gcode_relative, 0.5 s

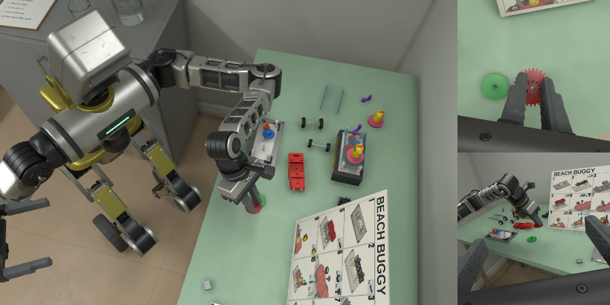R 308 -276 311, 48 87 -7, 87 -48 4, 110. L 503 104 111, 43 5 -90, 13 -99 1, 16. Base. Camera 718 -197 961, -37 37 -85, 72 69 -1

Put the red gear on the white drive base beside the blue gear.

T2 G91 G1 X-64.8 Y96.1 Z5.5 A0.0 B0.1 C20.5 S0.0
